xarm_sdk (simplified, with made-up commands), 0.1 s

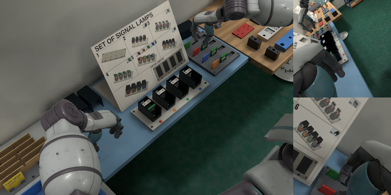R 726 -285 111, 0 1 -100, 100 -1 0, 21, tips 22 37 153, 30 79 155, 6 79 155. L 597 381 165, 1 0 -100, 1 100 0, 62, tips 21 -16 153, 30 -99 155, 5 -99 155. Base. Camera 62 722 1173, 44 -44 -78, -71 -71 0
right.set_servo_cartesian([726.5, -284.8, 111.3, -179.8, -0.4, 89.7])
right.set_gripper_position(153)
right.move_thumb(21.7, 37.1, 153.2)
right.move_index(29.7, 78.7, 154.7)
right.move_middle(5.6, 79.2, 154.7)
left.set_servo_cartesian([597.4, 381.0, 165.4, -179.8, 0.3, 179.4])
left.set_gripper_position(444)
left.move_thumb(21.1, -16.5, 153.0)
left.move_index(29.8, -99.2, 154.8)
left.move_middle(5.4, -99.0, 154.6)
base.move(0.0, 0.0, 0.0)

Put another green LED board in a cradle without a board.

right.set_servo_cartesian([733.6, -318.8, 99.3, -180.0, -0.4, 89.5])
right.set_gripper_position(156)
right.move_index(29.8, 79.4, 154.4)
right.move_middle(5.5, 79.3, 154.6)
left.set_servo_cartesian([597.5, 380.8, 165.2, -179.8, 0.3, 179.4])
left.set_gripper_position(445)
left.move_thumb(21.3, -16.5, 152.9)
left.move_index(29.7, -99.4, 154.9)
left.move_middle(5.4, -99.1, 154.6)
